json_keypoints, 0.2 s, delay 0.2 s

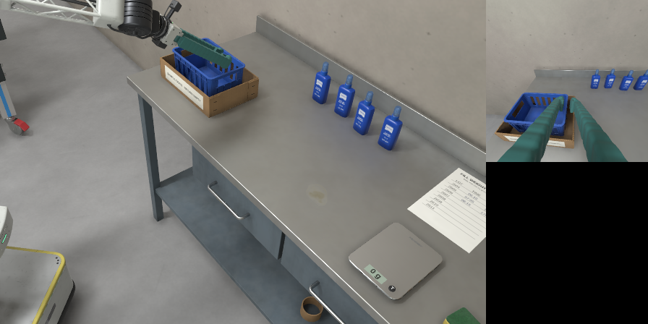R 912 571 1100, 47 63 -62, 72 -68 -14, 21. Camera 1117 -842 1947, -5 73 -68, 99 11 4
{"arm": {"points": [855.3, 496.1, 1175.1, 897.2, 585.0, 1103.3, 926.7, 557.1, 1097.6]}}

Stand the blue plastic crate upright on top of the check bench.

{"arm": {"points": [874.5, 531.0, 1149.6, 920.0, 620.7, 1081.1, 948.9, 592.2, 1075.1]}}
